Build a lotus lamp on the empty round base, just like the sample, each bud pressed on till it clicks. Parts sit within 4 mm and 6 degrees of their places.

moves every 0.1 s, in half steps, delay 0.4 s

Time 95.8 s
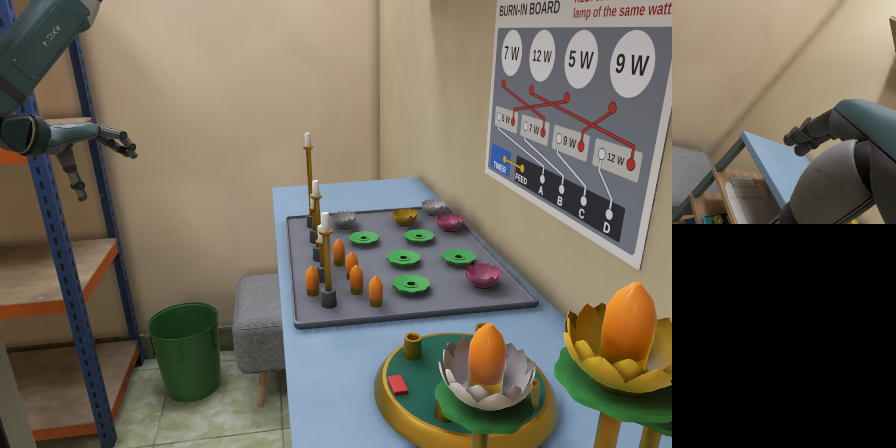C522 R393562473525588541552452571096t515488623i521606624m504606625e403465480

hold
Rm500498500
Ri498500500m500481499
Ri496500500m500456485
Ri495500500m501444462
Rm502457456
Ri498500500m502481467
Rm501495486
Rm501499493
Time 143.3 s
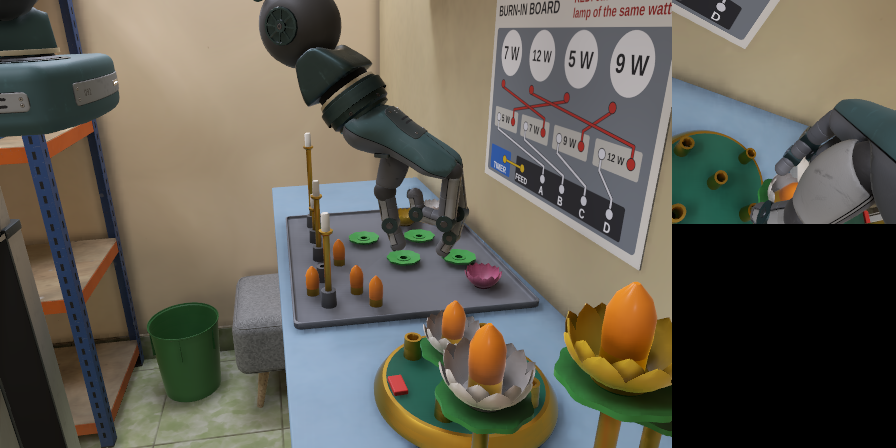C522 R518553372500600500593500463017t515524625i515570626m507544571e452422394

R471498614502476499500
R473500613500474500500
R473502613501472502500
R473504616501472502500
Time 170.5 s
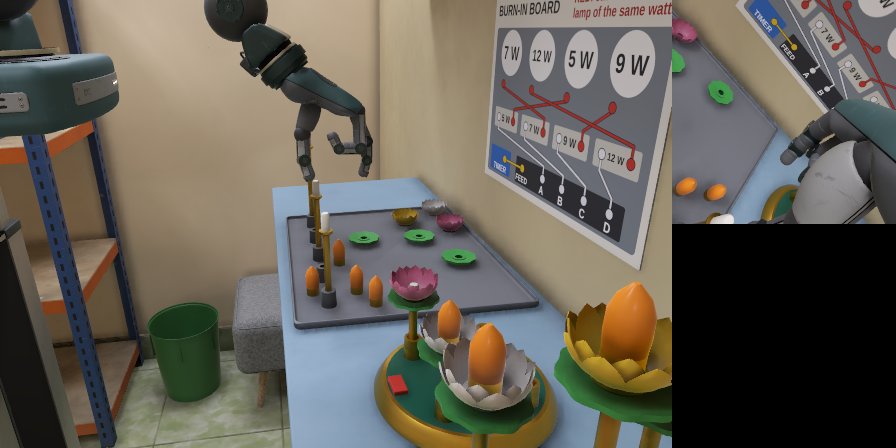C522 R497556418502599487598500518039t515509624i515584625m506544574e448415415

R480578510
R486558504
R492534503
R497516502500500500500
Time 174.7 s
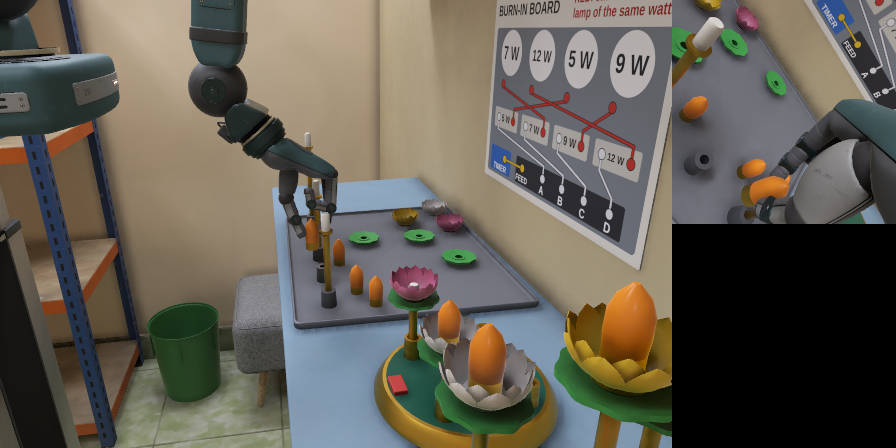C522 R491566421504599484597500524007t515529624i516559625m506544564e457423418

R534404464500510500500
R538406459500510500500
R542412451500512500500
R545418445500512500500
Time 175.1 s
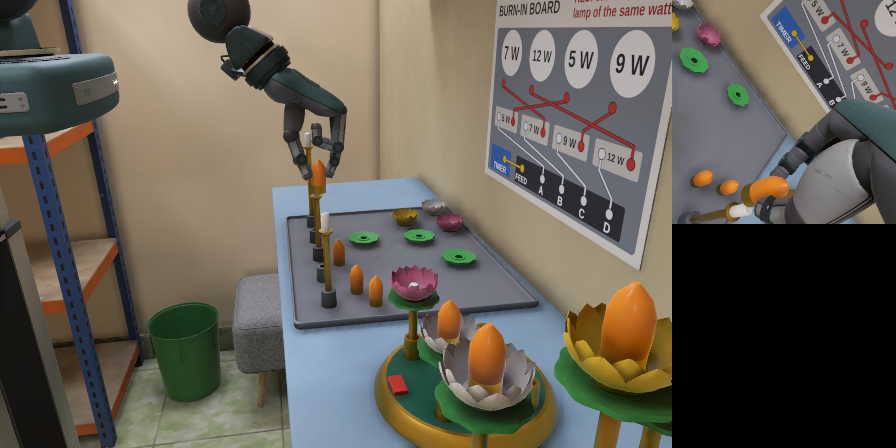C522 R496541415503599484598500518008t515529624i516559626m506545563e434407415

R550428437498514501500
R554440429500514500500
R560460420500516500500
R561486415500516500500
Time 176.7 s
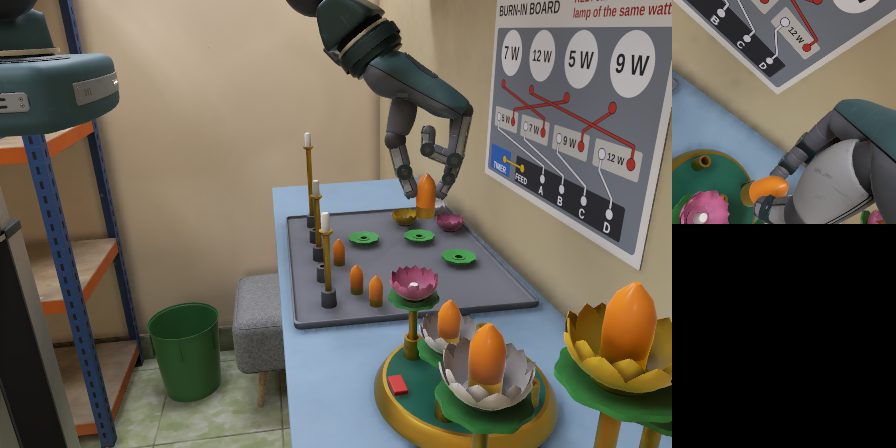C522 R523549374498599485599501488008t516529624i516559626m506545563e454423396

R500506500
hold
R498500501500500500500
hold
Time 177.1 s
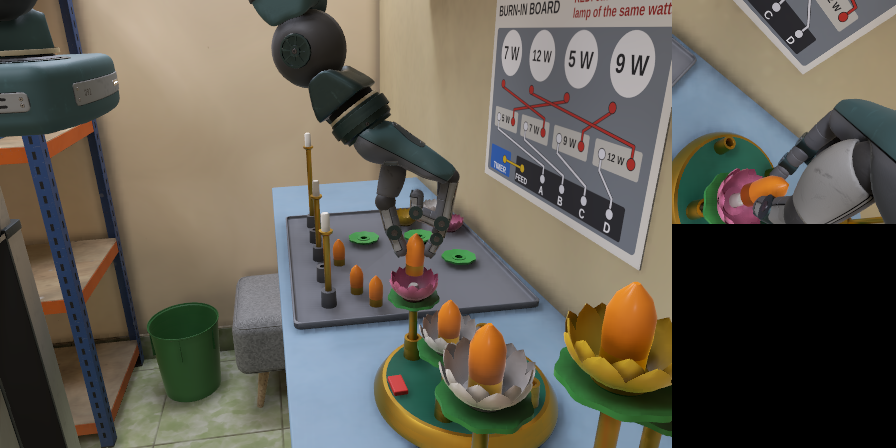C522 R521561374498599484599500487008t517529624i516559626m506545563e459428394

R500500500
R502504499
R501508497500502500500
R501510497
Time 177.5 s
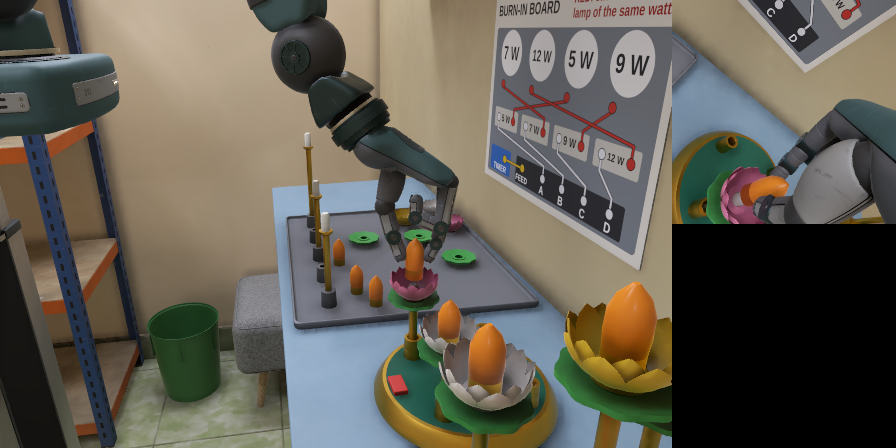C522 R521561374498599484599500487008t517529624i516559626m506545563e459429394

R499510498
R499510498
R500510500
R500510500
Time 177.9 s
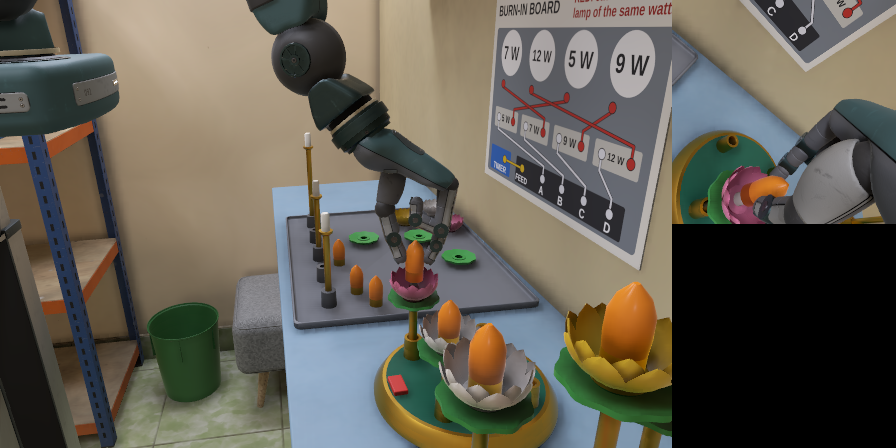C522 R521563373498599484599500487008t517529624i516559626m506545563e460430394

R498510501
R498510501
R500510500
R500508500500500500500
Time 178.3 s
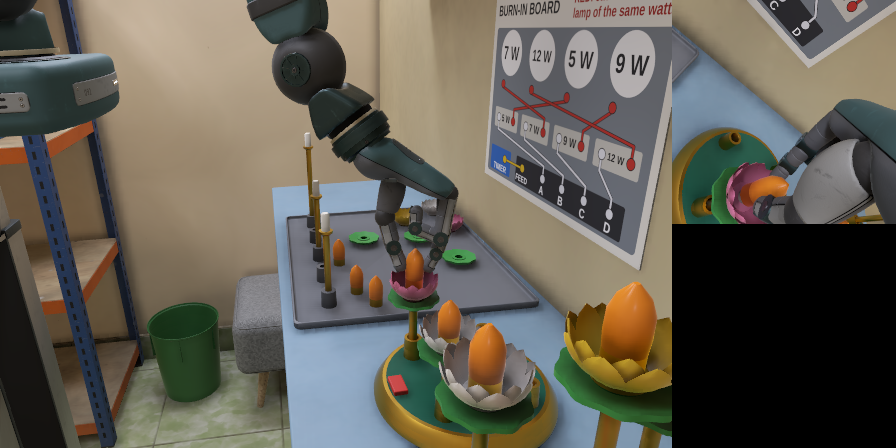C522 R521565373498599484599500487008t517529624i516559626m506545563e461431393

R500508500
hold
hold
R500502500t501513496i502487495
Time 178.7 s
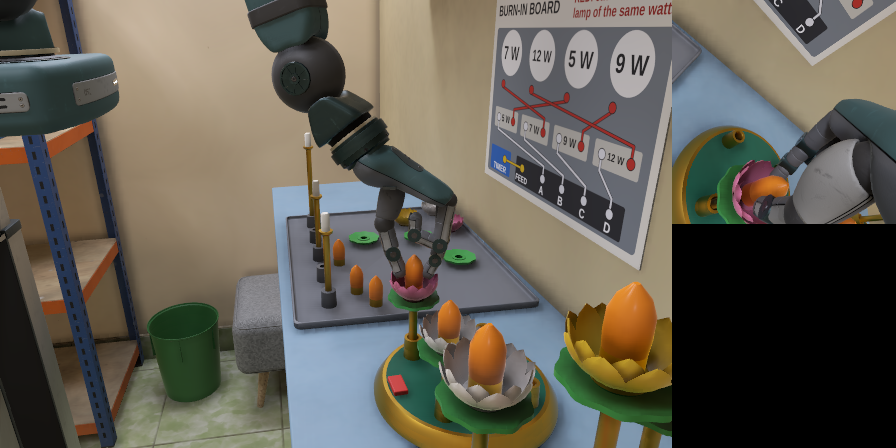C522 R521566373498599484599500487008t517529624i516559626m506545563e462433393

R500496500t500505499i500494498
R500482500t500499500i500501500
R499468503t500497500i500503500
R489470517500498500500t500496500i500505500
R479480533502498499500t500494500i500509500m500499504
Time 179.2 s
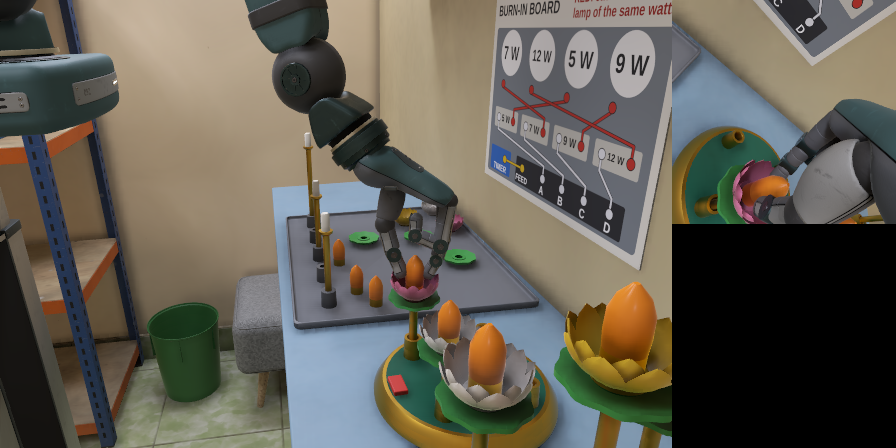C522 R521566373498599484599500487008t516529624i516560626m506545563e461432393

R468486550506500498500t499497500i499507500
R459488565509502499500t499500500i499504500m500499508
R453488574512502500500m500499507
R453490574512502500500m500500506
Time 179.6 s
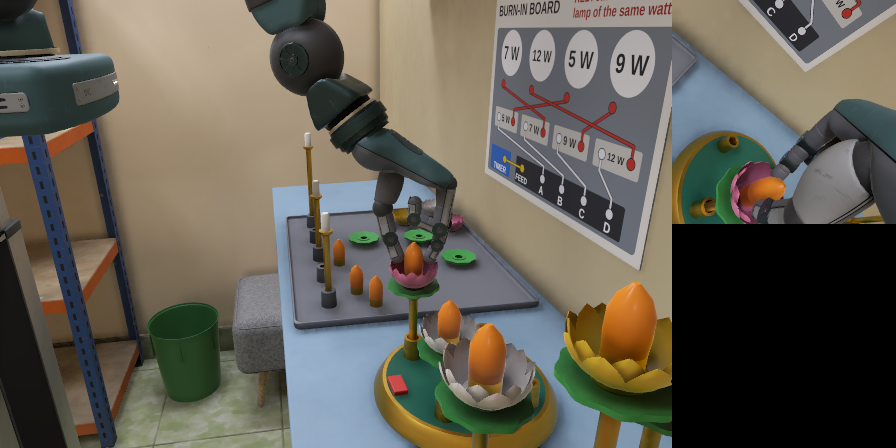C522 R520561376498599484599500488014t516526624i516563626m506545563e458427396

R454494573512500500500m500499503
R456494572512500500500m500500502
R458496571510498501500
R458498568507494500500
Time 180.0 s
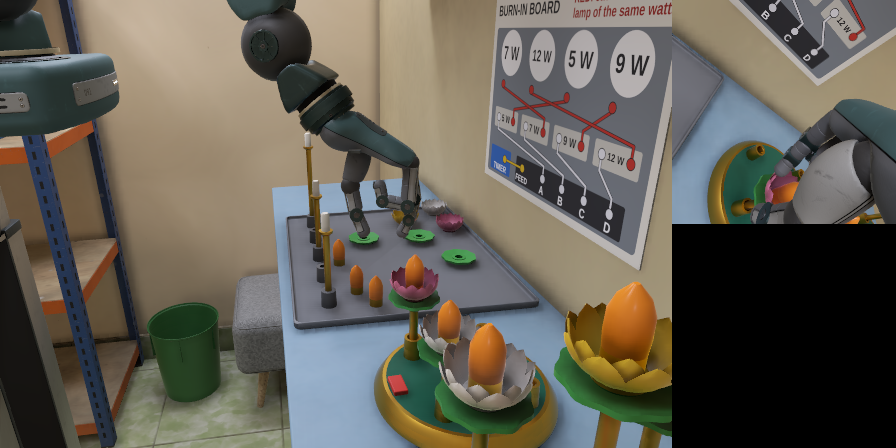C522 R510558390499600491599500487017t515524624i515569626m507543571e454421402

R466502558504492499500
R475504545503490501500
R486508526
R495508510
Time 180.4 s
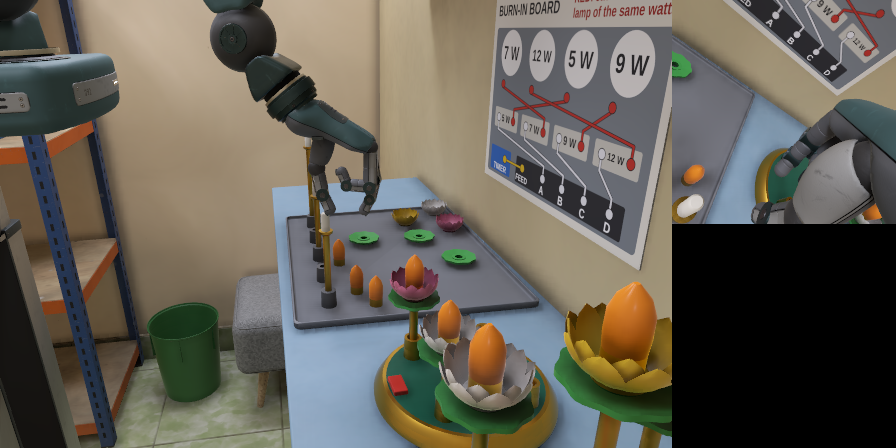C522 R500557405500600499599500488016t515525624i515569626m507543573e452418409

R499506503
hold
hold
R500510500t500505500i500494500
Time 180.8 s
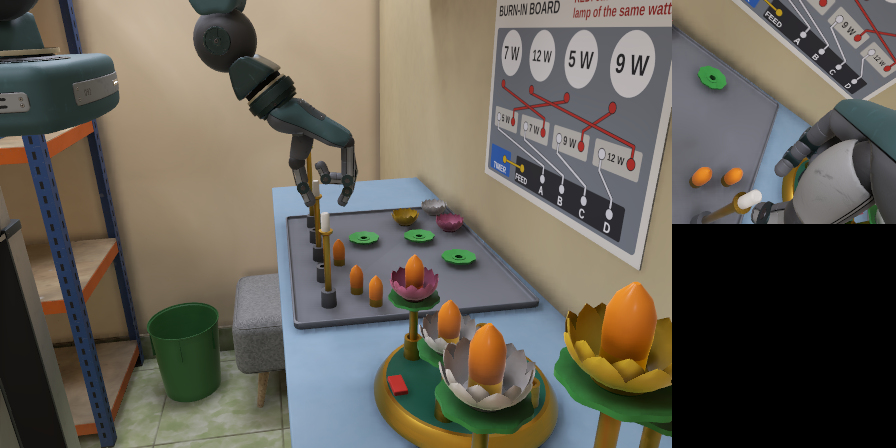C522 R496558412500600500600500493016t515525624i515569626m507543574e452419412

R500522500
R502530499t500505500i500494500
R503530501t500505500i501494500
R500524500i501494500
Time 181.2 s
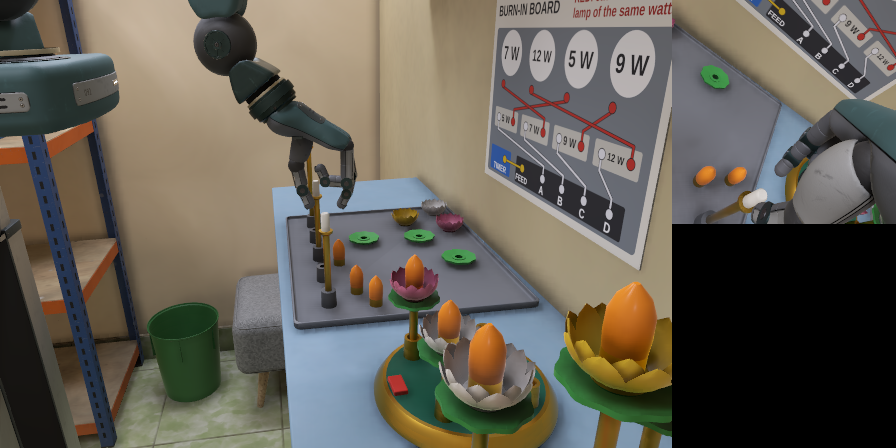C522 R496559413500600500600500493015t515525624i515568626m507543574e454420412

R497516499t500504500i501494500
R500508500t499504500i500494500
R500502500t499505500i500494500
Rt500502499i500496498
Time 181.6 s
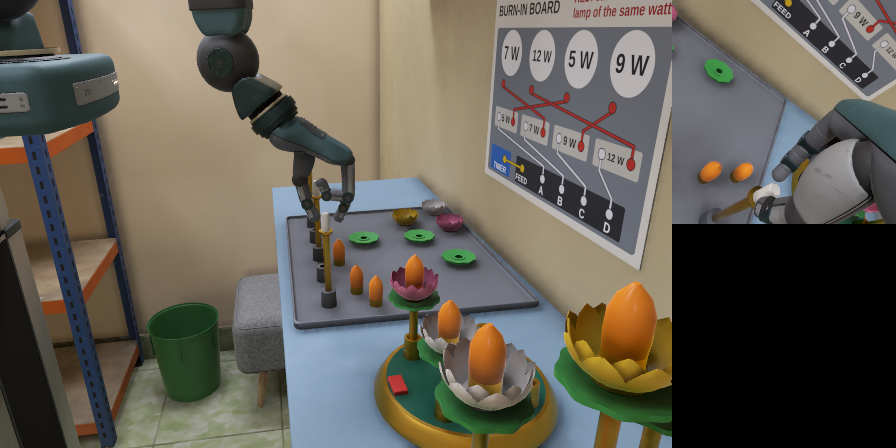C522 R496566413500600500600500493005t516532624i516560626m507543574e459425411

Rt501506498i501493497m500500499
Rt502510496i502490495m500500497
Rt502511496i502490496
Rt501511497i502489497m500500497
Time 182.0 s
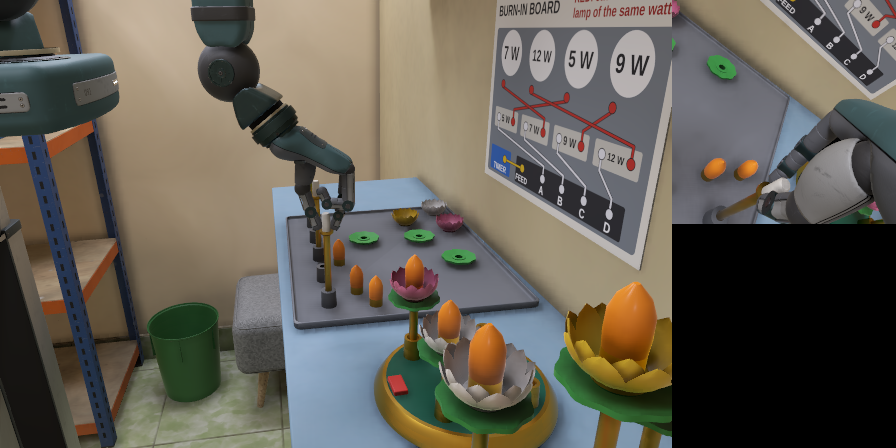C522 R496566413500600500600500493001t515533625i516557627m507543574e460426411

Rm500500497
R500496500m500500497
R500478500i501489496m500500497
R502460499
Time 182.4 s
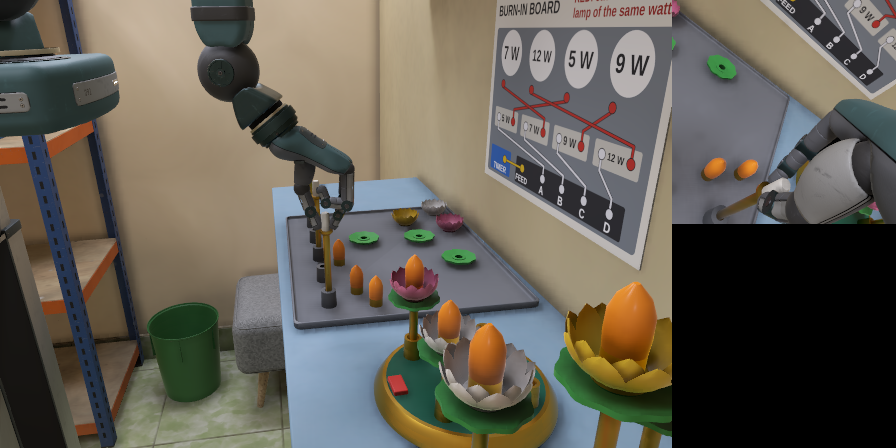C522 R496567413500600500600500493001t515534624i516556625m507543571e460426411

R509456496m500500497
R524462489500502500500
R549464476500506500500
R566466462500508500500t502511497i502490496m500501498
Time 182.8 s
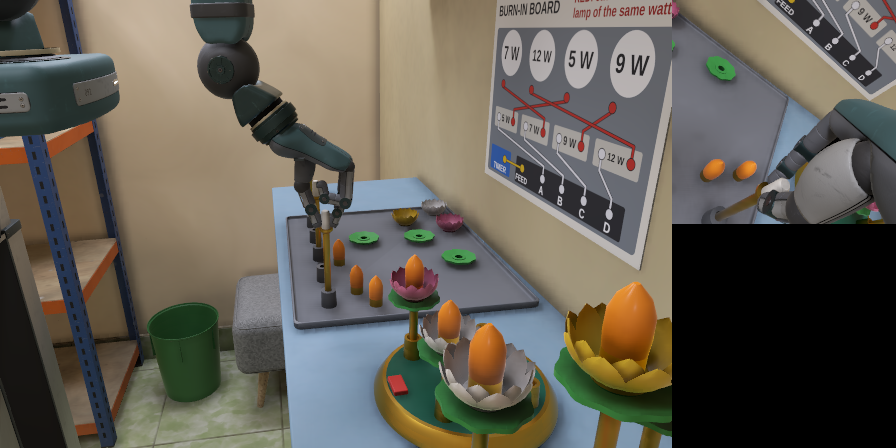C522 R496563413500600500600500493001t515534624i516555626m507543568e456422412

R573470448500510500500
R574474438500512500500
R571480430500514500500
R569484426500514500500
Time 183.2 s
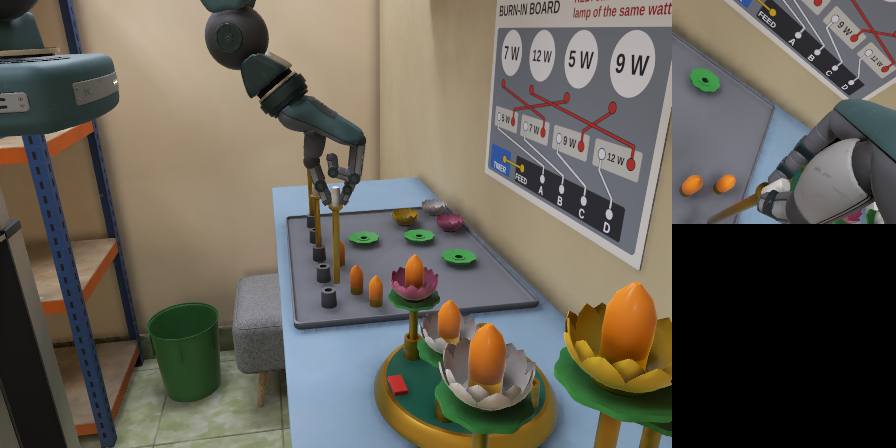C522 R504555409500600500599500490001t515534624i516555626m507544565e451417410

R567490423499512498500
R564492418499512498500
R560496416499512498500
R557500415499512498500
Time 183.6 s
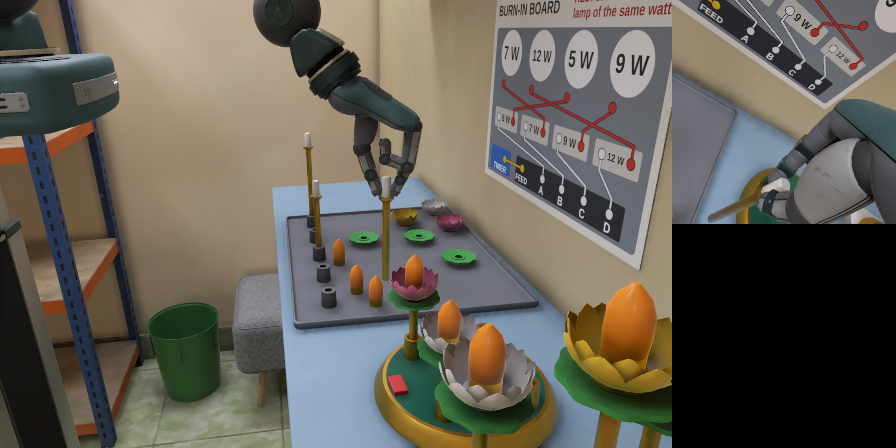C522 R520550396499600501598501480001t515534624i516556626m507545564e452419404

R557504415500512500500
R556506414500512500500
R550508412499512498500
R541512416499510498500
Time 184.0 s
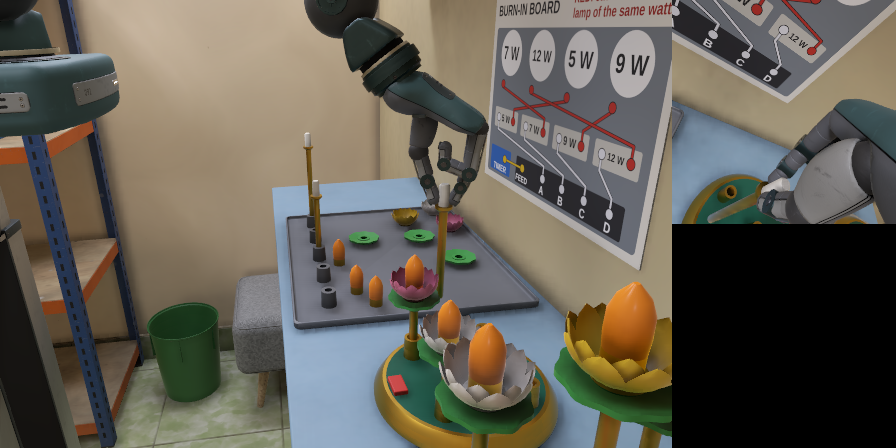C522 R534549379500600500596500471001t515534624i516556626m507545564e457425397

R524516434499508498500
R508518454499506498500
R501514476
R499510491
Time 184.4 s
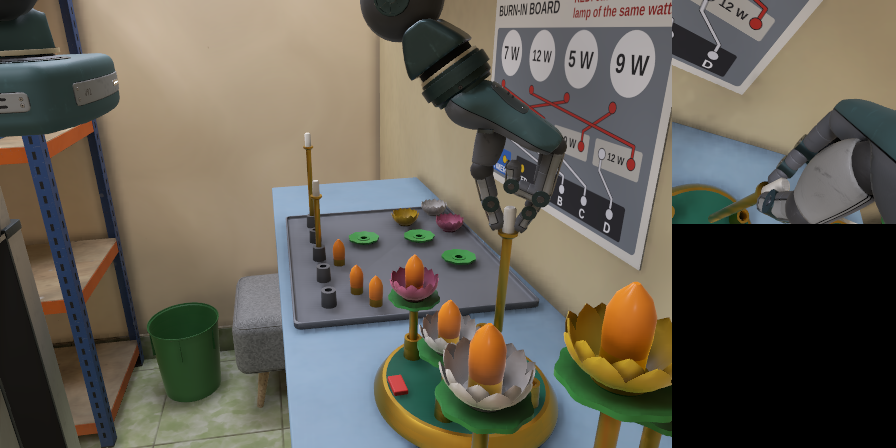C522 R547551358499600500592501462001t515534624i516556626m507545564e462435389

hold
R500502500
hold
hold
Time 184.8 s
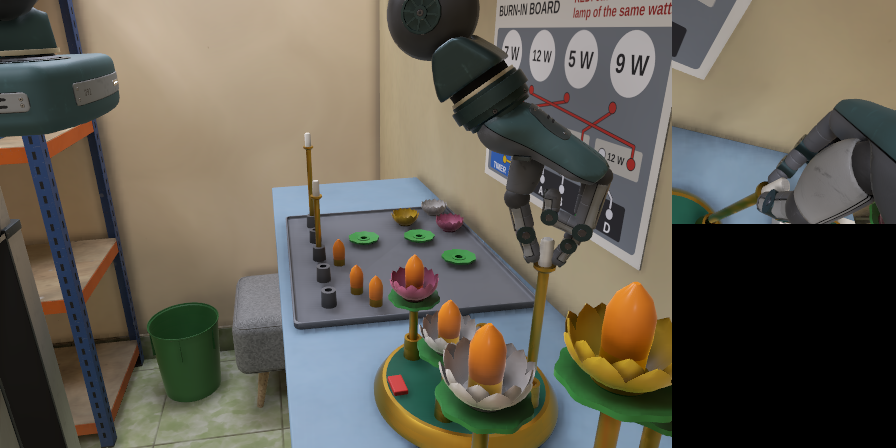C522 R548554352499600500591501459001t515534624i516556626m507545564e464439386

hold
R497502499
R496508498500502500500
R497510499
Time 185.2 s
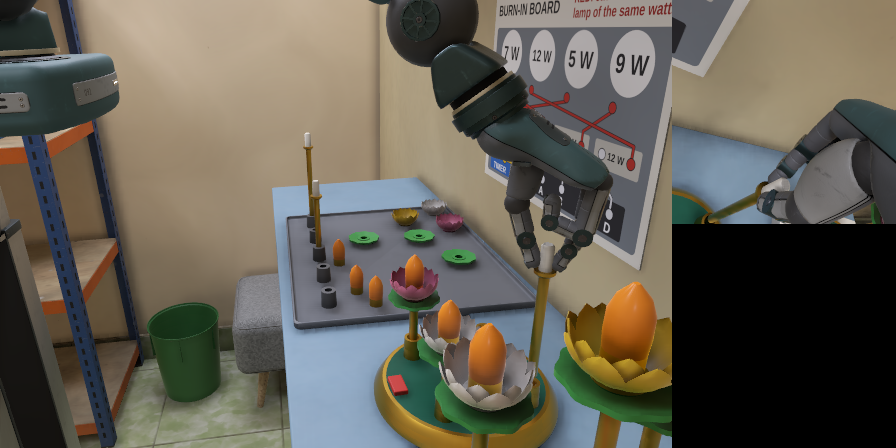C522 R548554352500600500591500459001t515534624i516556626m507545564e464439386

R500510500500500500500
R500512500
R500512500
R500510500
R500510500
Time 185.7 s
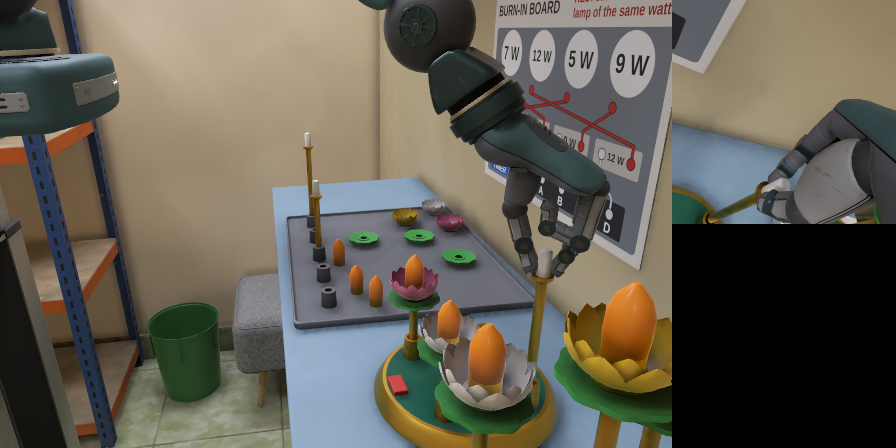C522 R548556352500600500591500459001t515534624i516556626m507545564e464440385

R501510502
R499510503
R498512501
R498512501
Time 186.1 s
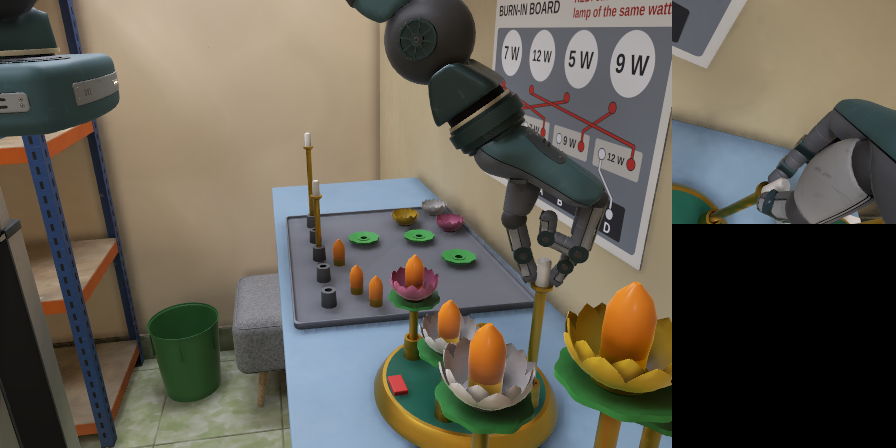C522 R548559352500600500591500459001t515534624i516556626m507545564e465442385

R500510500
R500510500
R500506500
hold
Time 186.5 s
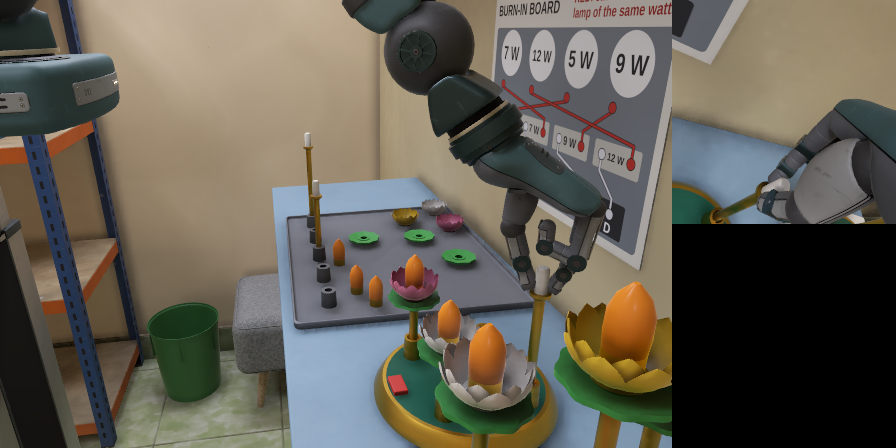C522 R548561352500600500591500459001t515534624i516556626m507545564e466443385

hold
R500500500t501506498i500495498
R500498500t500499500i500499500
Rt500498500i500502500
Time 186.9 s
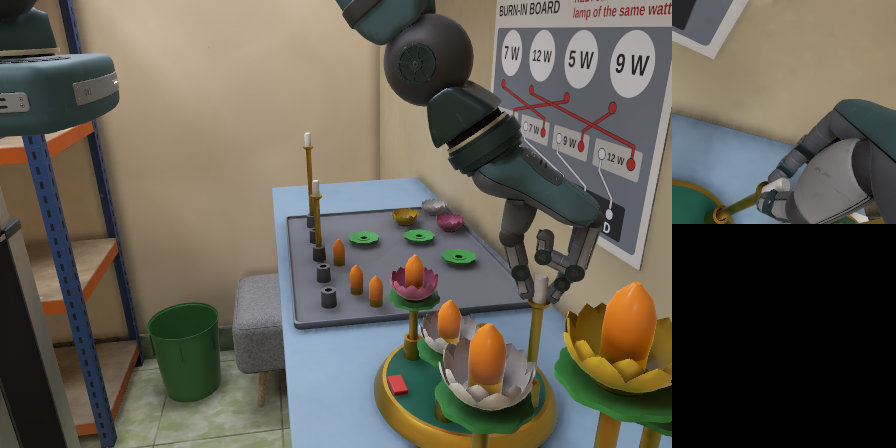C522 R548563352500600500591500459001t515534624i516556626m507545564e466444385

R500494500t500496500i500504500
R500480500t500490500i499512500m500500502
R501468504t500479499i499524499m500498504
R501476521500496500500t500471500i499532500m500499507
R501494542500492500500t500478500i500524500
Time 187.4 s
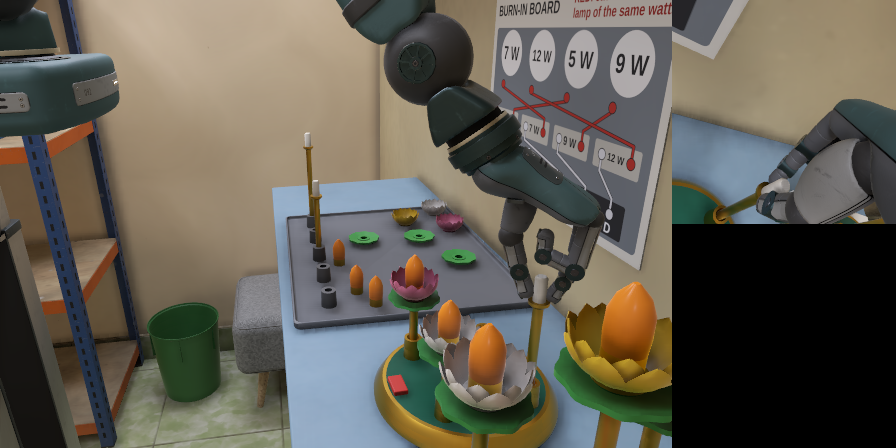C522 R548562352500600500591500459004t515532625i516557626m507545564e466444385

R504510564500490500500m500501506
R503520586500486500500
R506526597500484500500
R506530601500482500500
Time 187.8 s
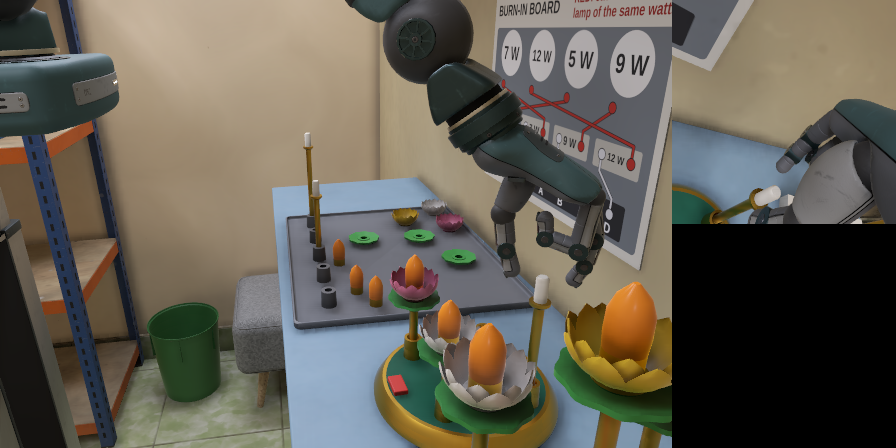C522 R548557355500600500592500461040t515509625i515585626m507543569e465440387

R506532601500482500500
R505532599500482500500
R505532599500484500500
R506534601501484502500
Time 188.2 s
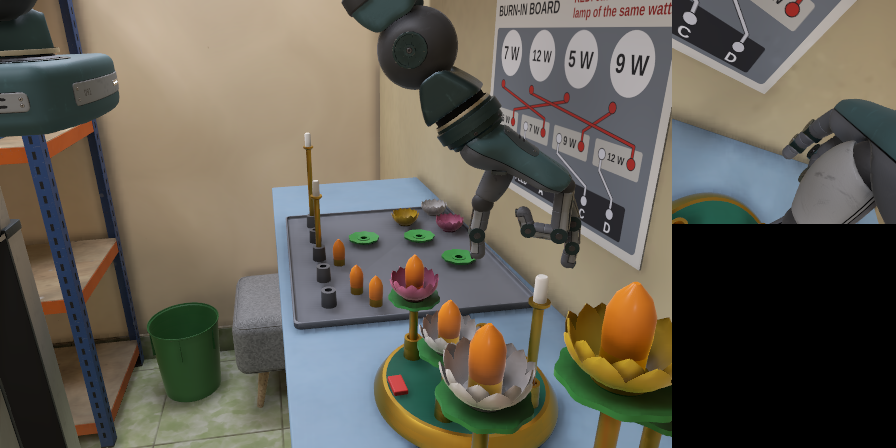C522 R549563376500600500596500473051t515501624i515592626m507544574e468441395

R506534601500482500500
R506534601500482500500
R503536600502482499500
R503536600502482499500
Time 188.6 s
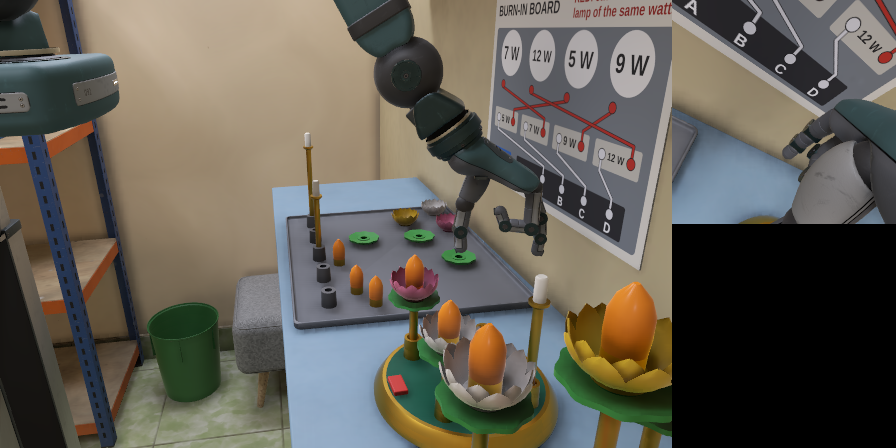C522 R549569395500600500599500484051t515501624i515592626m507544574e472444405

R505538599500482500500
R505540599500482500500
R506540597502484499500
R504538590502484499500
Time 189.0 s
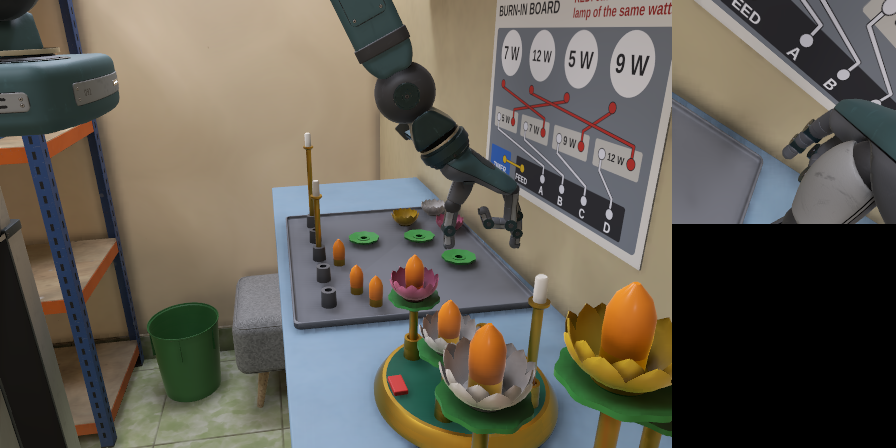C522 R550577416500600500600500498051t515501625i515592626m507544574e476450415

R502536573500488500500
R500530552500492500500
R500522529502496499500
R499512510
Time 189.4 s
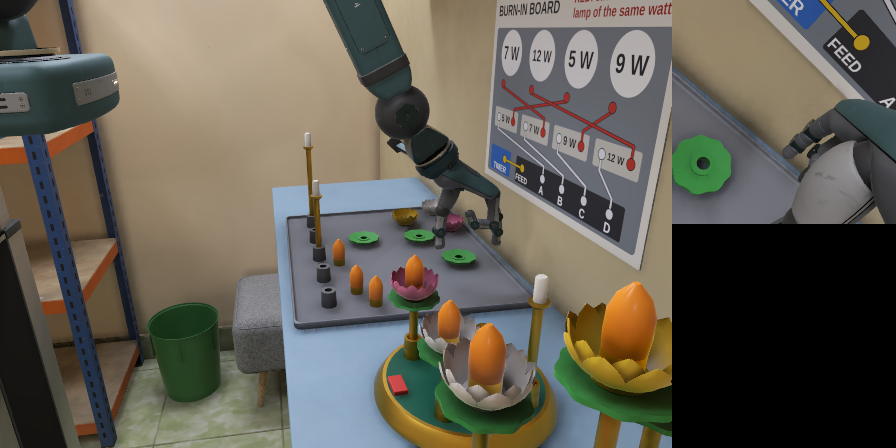C522 R551587439500600500599500513051t515501625i515592626m507544574e478459426

hold
hold
R500506500t500504500i500497500
R500512500
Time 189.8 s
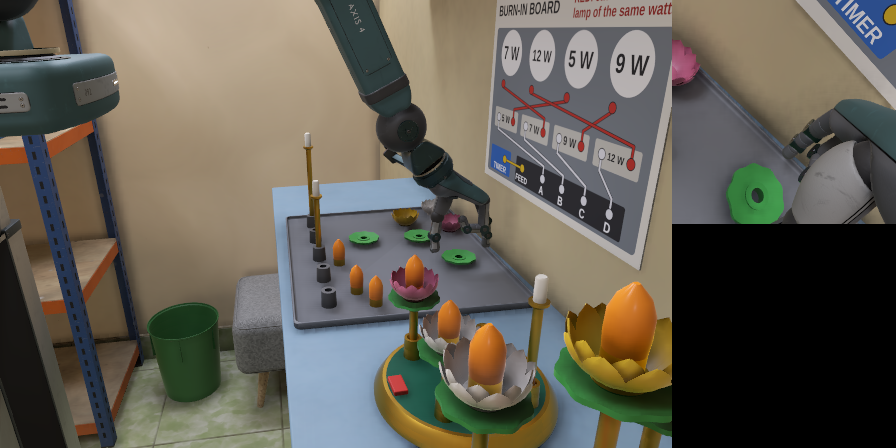C522 R552592446500600500599500517051t515501625i515592626m507544574e479464430

R500516500t500504500
R500518500t500504500i500497500
R500514500t500504500i500497500
R500508500t500504500
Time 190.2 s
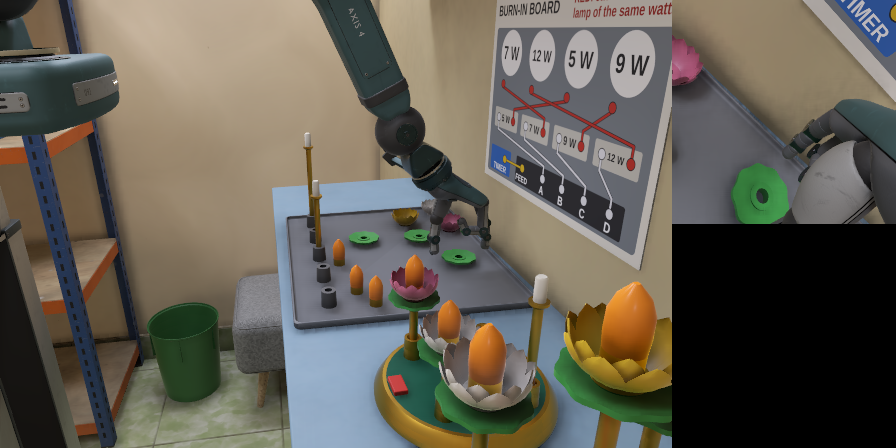C522 R552593446500600500599500517048t515504624i515590626m507544574e479465430

Rt500504500i500497500
Rt500504500i500497500
Ri500497500
Rt500503500i500497500
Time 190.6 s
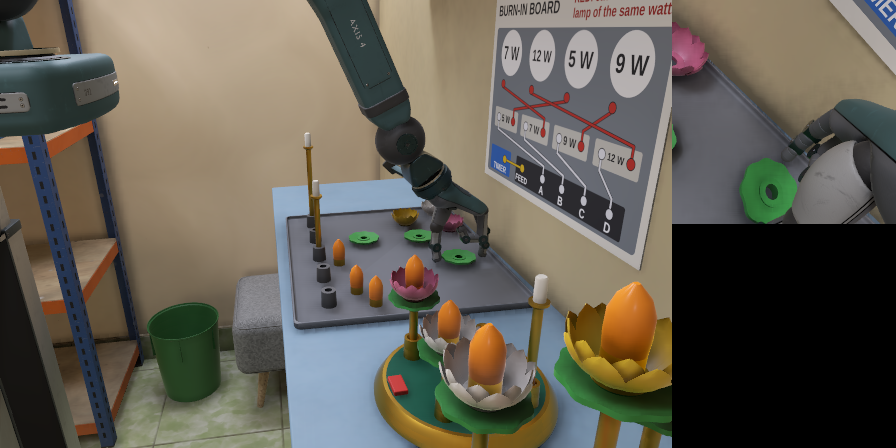C522 R552596446500600500599500517042t515508624i515587626m507544574e480468430

Rt500503500i500496500
Rt500503500
Rt500503500i500496500
Rt500499500i500499500
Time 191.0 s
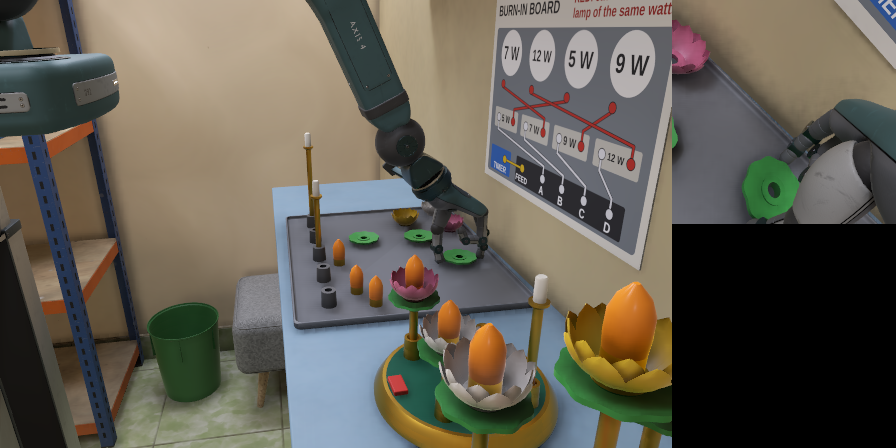C522 R552596446500600500599500517037t515512624i515583626m507544574e480468430

Rt500503500i500496500m500500499
Rt501504499i500495499m500500497
Rt501506499
Rt500506499i500495499m500500497
R499498498t500506500m500500497
R499484491m500500497
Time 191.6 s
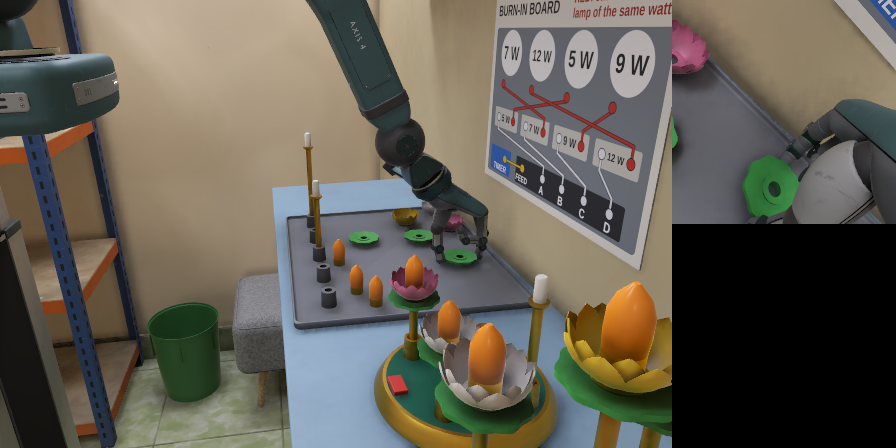C522 R552596446500600500599500517034t515513625i515580626m507544573e480468430

R499468479500502500500m500500497
R498456453500508500500
R497452426500514500500
R496452410500516500500
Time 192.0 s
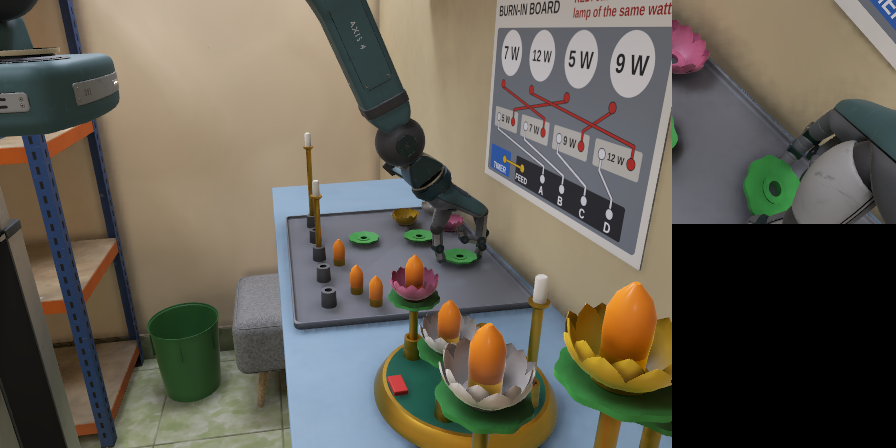C522 R551596446500600500599500517033t515514624i515580625m507544569e480466429

R496452402500518500500
R495452401498518501500
R497452400499518503500
R496454398498518501500
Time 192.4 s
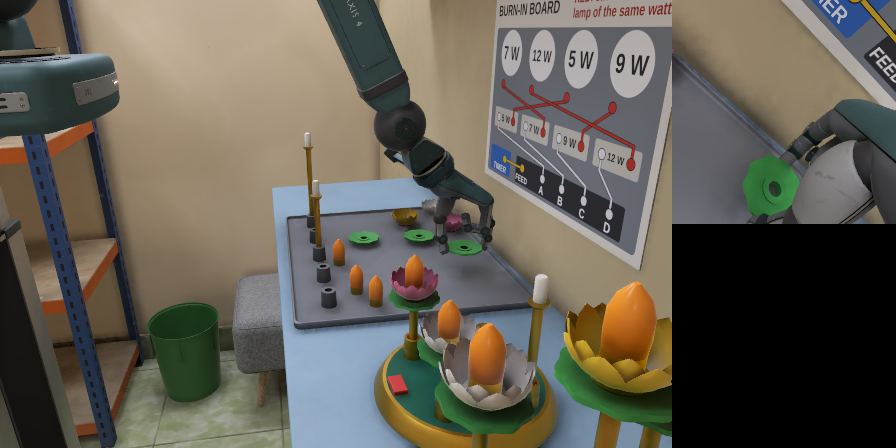C522 R551586434501600500600499509033t515514624i515580625m507544567e478456422

R495454396500518500500
R495456396500518500500
R496456395500518500500
R496456395500518500500
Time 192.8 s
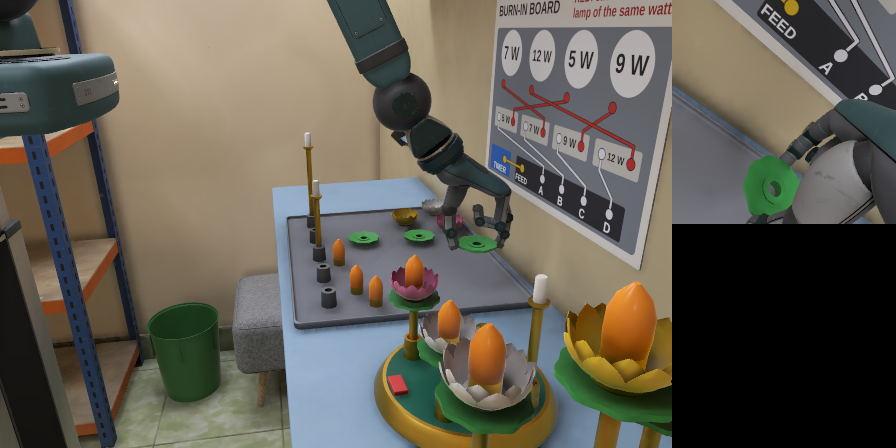C522 R550576413500600500600500495033t515514624i515580625m507544567e474447411

R495458396500518500500
R493460395498518501500
R495460393498518501500
R496462395500518500500
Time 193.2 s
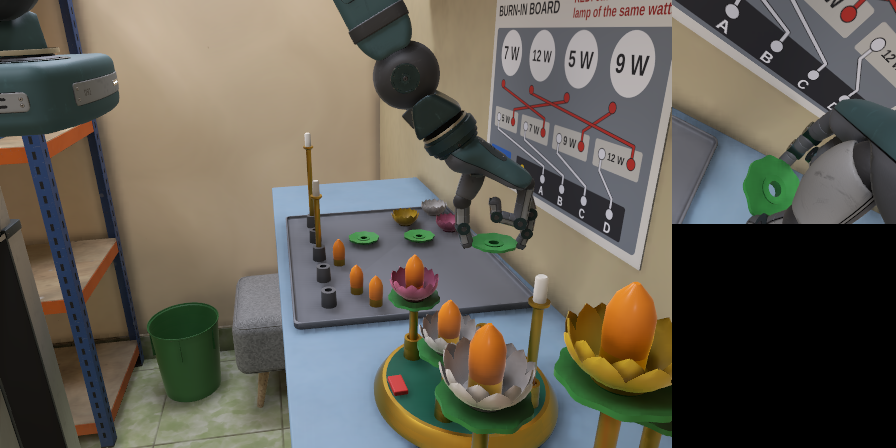C522 R550566391500600500598500481033t515514624i515580625m507544567e470441401

R495466401500516500500
R494478418498512501500
R496490438500510500500
R496502464500506500500
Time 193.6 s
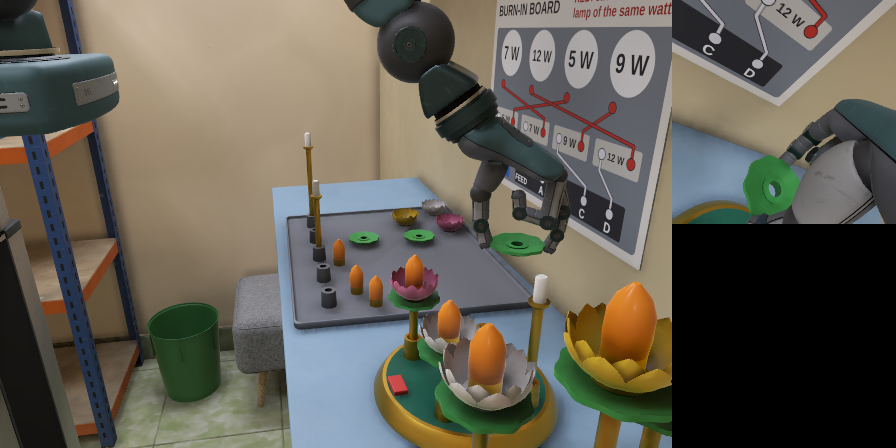C522 R549557368500600500595500468033t515514624i515580625m507544567e465438391

R497508488
Rt499505499i501494500m500500499
hold
hold
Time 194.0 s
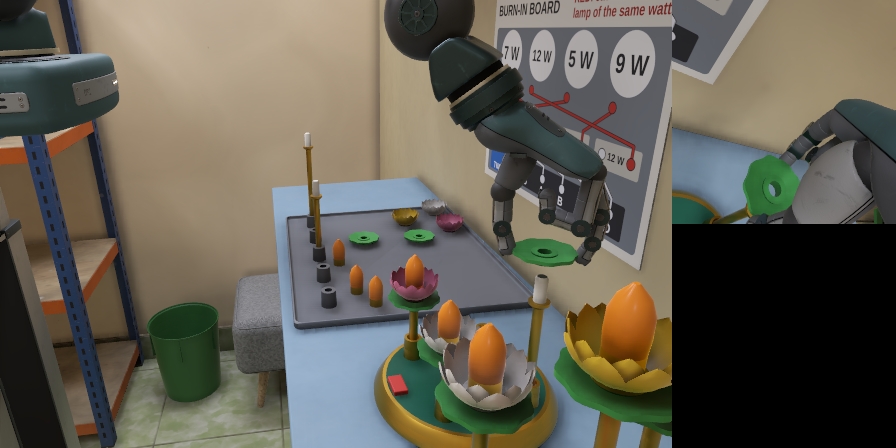C522 R548553353500600500591500459033t515514624i515580625m507544567e463438386

R497502499
R497506502
R497508502
R498510501
